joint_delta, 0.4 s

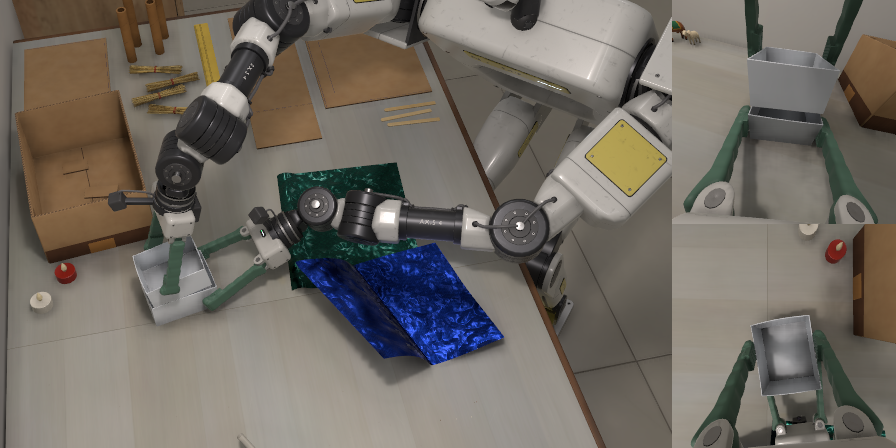R joints 155 11 -132 43 -76 27 -26, 843 -350 105, 21 -18 -96, -57 -82 3, 89. L joints 105 -18 -78 57 -1 -43 -115, 786 -317 27, 77 -53 -35, -56 -83 0, 99. Torso joints 181. Camera 1562 523 1422, -55 -38 -75, -55 84 -3

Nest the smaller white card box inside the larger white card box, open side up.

R511562554589527442548495 L500501500501500500500492
